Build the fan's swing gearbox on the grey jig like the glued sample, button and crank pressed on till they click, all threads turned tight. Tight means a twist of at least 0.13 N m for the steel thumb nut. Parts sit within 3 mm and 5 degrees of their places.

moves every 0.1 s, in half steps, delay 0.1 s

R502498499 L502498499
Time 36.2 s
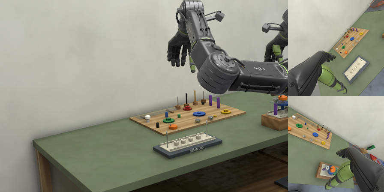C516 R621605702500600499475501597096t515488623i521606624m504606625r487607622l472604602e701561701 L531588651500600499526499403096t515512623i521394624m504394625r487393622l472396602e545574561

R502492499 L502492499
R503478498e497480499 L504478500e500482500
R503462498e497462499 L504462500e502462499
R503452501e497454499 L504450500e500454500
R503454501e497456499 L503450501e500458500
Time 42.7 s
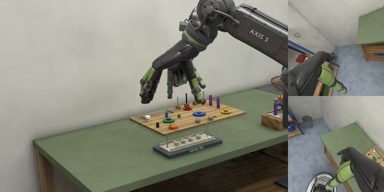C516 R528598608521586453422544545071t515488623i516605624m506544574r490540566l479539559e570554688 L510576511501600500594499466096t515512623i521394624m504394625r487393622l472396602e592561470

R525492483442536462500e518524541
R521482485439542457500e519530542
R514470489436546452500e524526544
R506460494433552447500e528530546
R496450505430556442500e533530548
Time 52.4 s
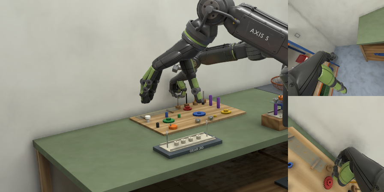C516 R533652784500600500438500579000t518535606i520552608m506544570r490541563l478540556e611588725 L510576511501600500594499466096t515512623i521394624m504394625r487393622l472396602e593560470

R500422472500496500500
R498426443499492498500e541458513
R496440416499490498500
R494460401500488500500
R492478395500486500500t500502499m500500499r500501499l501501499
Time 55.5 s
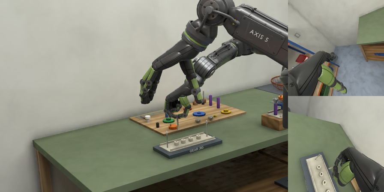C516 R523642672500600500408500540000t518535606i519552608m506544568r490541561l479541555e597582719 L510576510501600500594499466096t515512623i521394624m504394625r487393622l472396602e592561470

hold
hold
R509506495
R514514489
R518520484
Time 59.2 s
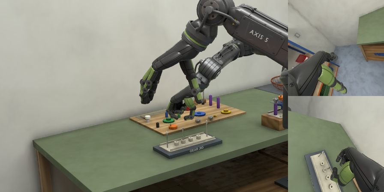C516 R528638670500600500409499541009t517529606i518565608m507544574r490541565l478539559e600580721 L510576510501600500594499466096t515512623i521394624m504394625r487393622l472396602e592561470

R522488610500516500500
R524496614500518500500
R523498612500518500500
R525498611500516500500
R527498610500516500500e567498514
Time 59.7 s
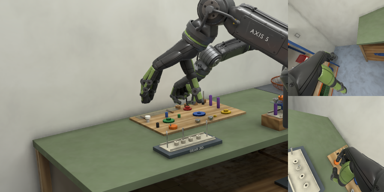C516 R533636699500600500416500554009t517529606i518565608m507544574r490540566l479539560e620580728 L511576511501600500594499466096t515512623i521394624m504394625r487393622l472396602e592561470

R527498610500518500500e559494509
R527498610500518500500e552496506
R529500611500516500500e550500505
R530498608501516502500e543500502
R530498608501518502500
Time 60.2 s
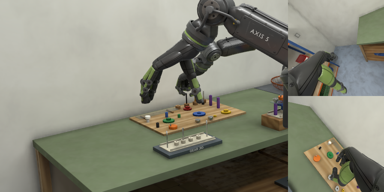C516 R540636729500600499426500567009t517529606i518565608m507544574r490540566l479539560e635579729 L511576511501600500594499466096t515512623i521394624m504394625r487393622l472396602e592561470

R530498608502518499500
R532498607502516499500
R535498608500516500500
R536500607500516500500
R535498605501516502500
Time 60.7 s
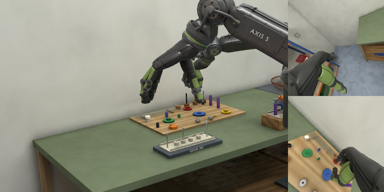C516 R549636758500600500437501578009t517529606i518565608m507544574r490540566l479539560e640580729 L511576511501600500594499466096t515512623i521394624m504394625r487393622l472396602e592561470

R536498607501516502500
R538498606502518499500
R537498604502518499500e480496502
R538506601500516500500e476496503
R538514598501516502500
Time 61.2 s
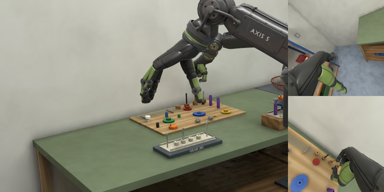C516 R559636787500600500450501587009t517529606i518565608m507544574r490540566l479539560e637579729 L511575511501600500594499466096t515512623i521394624m504394625r487393622l472396602e592561470

R534534583503514501500
R525550560502510499500
R513554534
R504542511
R501522502
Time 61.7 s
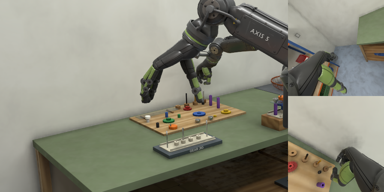C516 R565648804501600500458501591009t517529606i518565608m507544574r490540566l479539560e628585729 L510575511501600500594499466096t515512623i521394624m504394625r487393622l472396602e592561470

hold
hold
hold
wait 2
R501498497
R500498496
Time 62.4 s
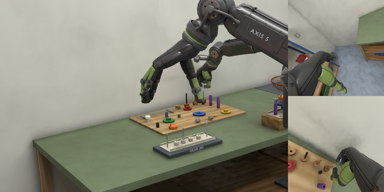C516 R565649804501600500458500591009t517529606i518565608m507544574r490540566l479539560e628585729 L511575511501600500594499466096t515512623i521394624m504394625r487393622l472396602e592561470

hold
hold
hold
R502508499
R502518499501502502500
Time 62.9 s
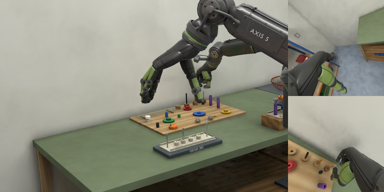C516 R565650803501600500458500591009t517529606i518565608m507544574r490540566l479539560e628585729 L511575511501600500594499466096t515512623i521394624m504394625r487393622l472396602e592561470

R501526497
R501526497500500500500
R500520500
R500512500
R501506497
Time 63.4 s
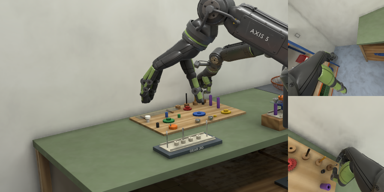C516 R565657803500600500458500591009t517529606i518565608m507544574r490540566l479539560e626588728 L511575511501600500594499466096t515512623i521394624m504394625r487393622l472396602e592561470

hold
hold
hold
Rt500505500i500495500
hold
Ri500495500
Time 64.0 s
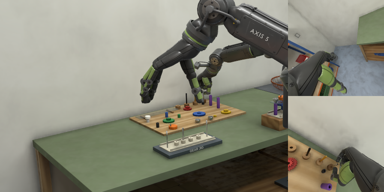C516 R565657803500600500458500591005t517532606i518561608m507544574r490540566l479539560e626588728 L511575511501600500594499466096t515512623i521394624m504394625r487393622l472396602e592561470

Ri501495500
Rt500501500i501495500
Rt500497500i501495500
Rt500496500i500495500
Ri500495500
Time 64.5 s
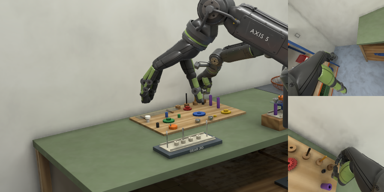C516 R565657803500600500458500591001t517532606i519554608m507544574r490540566l479539560e626588728 L511575511501600500594499466096t515512623i521394624m504394625r487393622l472396602e592561470

Rt500503499i500499499r500500499l500500499
Rt500505500i500498500r501500500l500499500
Rr500500501
Rt500499500i500499500r500500501
Rt501501499i501498498m500500499r500500499l500501499
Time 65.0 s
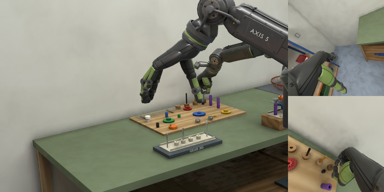C516 R565657803500600500458500591000t517534607i519553609m507544574r490540566l479538560e626588728 L511575511501600500594499466096t515512623i521394624m504394625r487393622l472396602e592561470

Rm500500497r500500497l501501498
R500492500t500503499i500497499l501500497
R502476499i500497499m500500497r500500497l501500497
R501454497m500500497
R500432496r500501498
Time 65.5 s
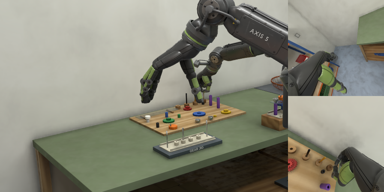C516 R565652803500600500458500591000t517535606i519552608m507544570r490540562l479539556e628586729 L510575511501600500594499466096t515512623i521394624m504394625r487393622l472396602e592561470

R492422479500496500500l500501499
R480426451500494500500e535464504
R467440426500490500500
R462462413500488500500
R458480406500488500500
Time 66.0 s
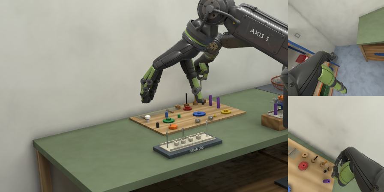C516 R558636789500600501452499588000t517535606i519552608m507544569r490541561l479540555e636579729 L511576511501600500594499466096t515512623i521394624m504394625r487393622l472396602e592561470

R458492404497488499500
R462498402497486499500
R463500401500486500500
R465498400500486500500
R467498399497488499500
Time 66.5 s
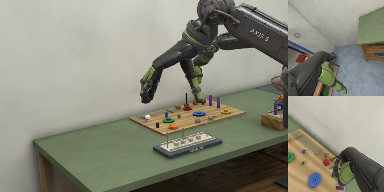C516 R548635763500600501442499581000t517535606i519552608m507544569r490541561l479540555e637579729 L511576511501600500594499466096t515512623i521394624m504394625r487393622l472396602e592561470

R468498398497488499500e487496501
R471500398500486500500e482494501
R471498398500486500500e478496502
R476500398497486499500e472500500
R477498397497486499500e469496495
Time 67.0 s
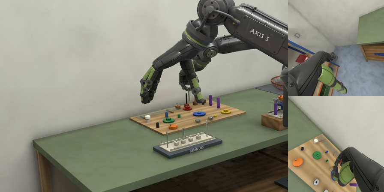C516 R540635735500600500432500574000t517535606i519552608m507544569r490541561l479540555e632579729 L511576511501600500594499466096t515512623i521394624m504394625r487393622l472396602e592561470

R480498398500486500500
R480498398500486500500
R482500396497486499500
R484498395497486499500
R488500395500486500500e444494489 Le500502500
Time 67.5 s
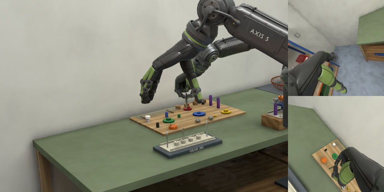C516 R534635707501600499423501564000t517535606i519552608m507544569r490541561l479540555e621579728 L510576511501600500594499466096t515512623i521394624m504394625r487393622l472396602e592561470

R491500396500486500500
R492498397500486500500
R493506404499486498500
R494518417497488499500
R498528443498492501500e459508483
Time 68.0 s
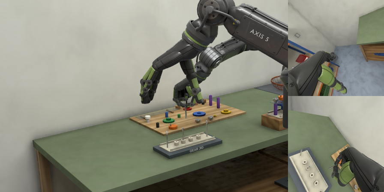C516 R532637680501600499416501554000t517535606i519552608m507544569r490541561l479540555e605580723 L510576510501600500594499466096t515512623i521394624m504394625r487393622l472396602e592561470

R501534474e477510488
R503526493500498500500
R503514501
hold
hold
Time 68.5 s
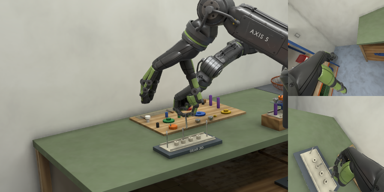C516 R531643677501600500415501553000t517535606i519552608m507544569r490541561l479540555e602582722 L510576511501600500594499466096t515512623i521394624m504394625r487393622l472396602e592561470

hold
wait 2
R503498505
hold
R504498502
hold
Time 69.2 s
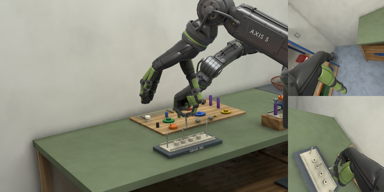C516 R532643677501600500415501553000t517535606i519552608m507544569r490541561l479540555e602582722 L510576510501600500594499466096t515512623i521394624m504394625r487393622l472396602e592561470

hold
R508504493499500503500
R512512486
R516518481500500504500
R514518480
R511522484499500503500
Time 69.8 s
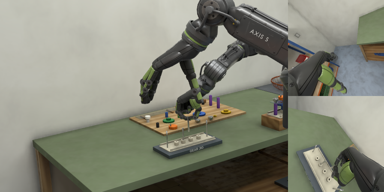C516 R534646673499600500415499553000t517535606i519552608m507544569r490541561l479540555e601584721 L510576510501600500594499466096t515512623i521394624m504394625r487393622l472396602e592561470

R508526490499500503500
R505524497
R503516501
R501508502
hold
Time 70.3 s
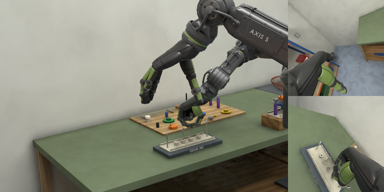C516 R535652672497600499415498553000t517535606i519552608m507544569r490541561l479540555e600588721 L510576510501600500594499466096t515512623i521394624m504394625r487393622l472396602e592561470

R503498501
hold
R504500502t501502499i501496497r500501499
R502508503t501504499i501495497m500500498r500501498l500501498
R501514502m500500497r500500497
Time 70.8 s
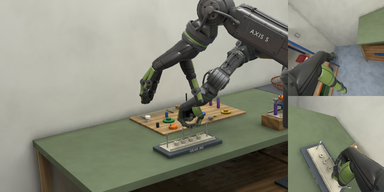C516 R535653672497600499415498553000t518535606i519552608m507544568r490541561l479540555e601588721 L510576510501600500594499466096t515512623i521394624m504394625r487393622l472396602e592561470

R503510501t500505498i501494497r499500497
Rm500500497l500501498
Rr500501498
hold
Rt501504499i501496498m500501499r500501499l500500499
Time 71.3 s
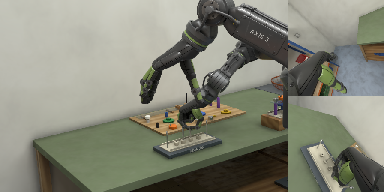C516 R535654672497600499415498553000t517535606i519551608m507544564r490542557l478542552e600589721 L510576510501600500594499466096t515512623i521394624m504394625r487393622l472396602e592561470

Rt500501499i500499499m500501500r499500500l500499500
Rt500499500i500501500m500500501r499499501l500500501
Rt500496500i500503500r500499501
Rt500494501i499505500
Rt499490500i498514499m500499504r500500502l500500502
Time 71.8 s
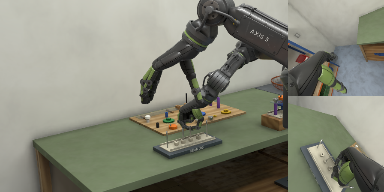C516 R535654672498600499415498553003t517531607i519554608m507544565r490541558l478542553e600589721 L510576510501600500594499466096t515512623i521394624m504394625r487393622l472396602e592561470

R501498502t500495500i499511500m500500506l501497503
Rt500500499i499507500m499500506r500499506l501498503
Rt501504500m499500505l500500503
Rm500500504r500500504l500500503
R503494501m500500502r500500502l500500502
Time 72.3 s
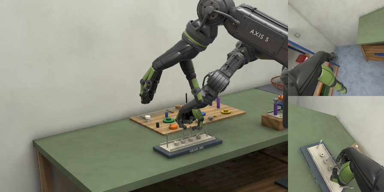C516 R535654672497600499415498553010t518529606i517565608m506543573r490540564l478540557e600589720 L510576510501600500594499466096t515512623i521394624m504394625r487393622l472396602e592561470

R503478501m500500502r500500502
R501456502l501500501e498474501
R500432507e502458503
R497422518500502500500
R483442550500506500500l500499501
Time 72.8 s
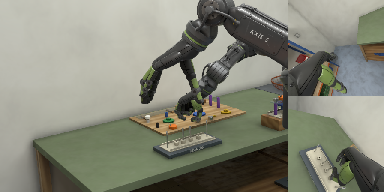C516 R533639674497600500416498554009t518530607i517565608m506543574r490540566l479540559e602582722 L510576510501600500594499466096t515512623i521394624m504394625r487393622l472396602e592562470

R470470581500510500500
R467488600500512500500
R471496604499512498500
R477498605500512500500e530494510
R482498606500512500500e527494510
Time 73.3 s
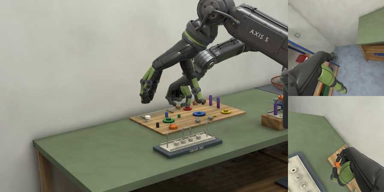C516 R525637701498600500422499562009t518530607i517565608m506543574r490540566l478539559e610579725 L510576511501600500594499466096t515512623i521394624m504394625r487393622l472396602e592561470

R488498608502512499500e526496508
R494498606500512500500e523500507
R499496606501512502500e523500507
R504498607500510500500e522500505
R510498609500510500500
